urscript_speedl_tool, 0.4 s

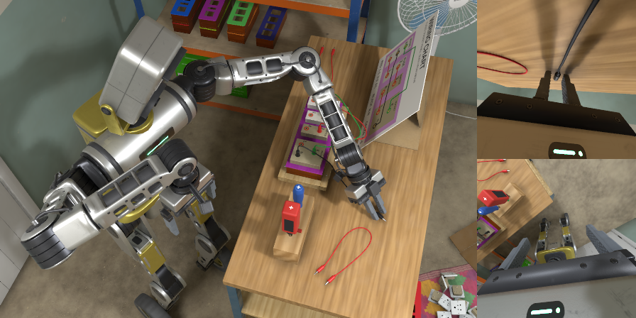R -185 1101 621, 0 100 0, -66 0 -75, 110. L 302 1489 810, 42 77 -49, 76 0 65, 22. Base. Camera 1505, -6 82 57, 100 7 0

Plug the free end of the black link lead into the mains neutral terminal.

speedl(in_tool([0.000, 0.000, 0.000, 0.00, 0.00, 0.00]), a=5) # right
rq_move(0) # right
speedl(in_tool([-0.005, 0.000, -0.006, 0.00, 0.00, 0.00]), a=5) # left
rq_move(254) # left
set_base([0.000, 0.000, 0.000])
